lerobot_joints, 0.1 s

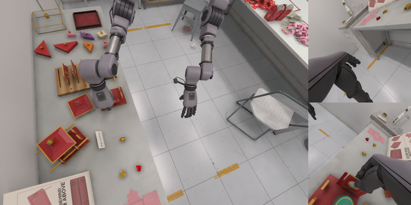R joints 38 18 52 26 -72 -28, 600 -424 900, -25 -4 -97, 93 27 -25, 0, tips 15 37 124, 21 51 126, 5 52 125, -12 42 56, -28 40 52. L joints 31 -16 45 155 41 -162, 609 -14 814, 0 0 -100, -100 0 0, 96, tips 15 12 123, 26 -105 124, 5 -106 125, -16 -106 122, -40 -102 103. Torso joints 568. Base. Camera 917 -295 1570, -41 13 -90, 9 99 10
{"right_j1.pos": 37.8, "right_j2.pos": 18.2, "right_j3.pos": 51.8, "right_j4.pos": 26.0, "right_j5.pos": -71.6, "right_j6.pos": -28.2, "right_grip.pos": 0, "right_thumb_x.pos": 14.9, "right_thumb_y.pos": 37.4, "right_thumb_z.pos": 124.4, "right_index_x.pos": 20.8, "right_index_y.pos": 51.5, "right_index_z.pos": 125.9, "right_middle_x.pos": 5.0, "right_middle_y.pos": 52.3, "right_middle_z.pos": 125.2, "right_ring_x.pos": -11.7, "right_ring_y.pos": 42.2, "right_ring_z.pos": 56.0, "right_little_x.pos": -27.6, "right_little_y.pos": 39.6, "right_little_z.pos": 51.6, "left_j1.pos": 30.5, "left_j2.pos": -16.2, "left_j3.pos": 44.6, "left_j4.pos": 154.8, "left_j5.pos": 40.7, "left_j6.pos": -162.3, "left_grip.pos": 100, "left_thumb_x.pos": 15.0, "left_thumb_y.pos": 12.0, "left_thumb_z.pos": 123.1, "left_index_x.pos": 25.9, "left_index_y.pos": -105.4, "left_index_z.pos": 124.4, "left_middle_x.pos": 5.0, "left_middle_y.pos": -106.2, "left_middle_z.pos": 125.3, "left_ring_x.pos": -16.1, "left_ring_y.pos": -106.3, "left_ring_z.pos": 121.7, "left_little_x.pos": -39.7, "left_little_y.pos": -102.0, "left_little_z.pos": 103.2, "t1.pos": 568.1, "forward.pos": 0.0, "left.pos": 0.0, "turn_left.pos": 0.0}

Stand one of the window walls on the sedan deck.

{"right_j1.pos": 32.8, "right_j2.pos": 20.0, "right_j3.pos": 59.0, "right_j4.pos": 29.9, "right_j5.pos": -70.3, "right_j6.pos": -27.4, "right_grip.pos": 0, "right_thumb_x.pos": 16.7, "right_thumb_y.pos": 49.3, "right_thumb_z.pos": 120.6, "right_index_x.pos": 19.8, "right_index_y.pos": 44.2, "right_index_z.pos": 122.9, "right_middle_x.pos": 5.0, "right_middle_y.pos": 47.6, "right_middle_z.pos": 123.0, "right_ring_x.pos": -11.5, "right_ring_y.pos": 41.4, "right_ring_z.pos": 56.3, "right_little_x.pos": -27.4, "right_little_y.pos": 39.7, "right_little_z.pos": 51.6, "left_j1.pos": 30.1, "left_j2.pos": -16.2, "left_j3.pos": 45.2, "left_j4.pos": 154.9, "left_j5.pos": 40.8, "left_j6.pos": -162.4, "left_grip.pos": 100, "left_thumb_x.pos": 15.0, "left_thumb_y.pos": 11.9, "left_thumb_z.pos": 123.1, "left_index_x.pos": 25.9, "left_index_y.pos": -105.4, "left_index_z.pos": 124.4, "left_middle_x.pos": 5.0, "left_middle_y.pos": -106.2, "left_middle_z.pos": 125.3, "left_ring_x.pos": -16.1, "left_ring_y.pos": -106.3, "left_ring_z.pos": 121.7, "left_little_x.pos": -39.7, "left_little_y.pos": -102.0, "left_little_z.pos": 103.2, "t1.pos": 568.0, "forward.pos": 0.0, "left.pos": 0.0, "turn_left.pos": 0.0}
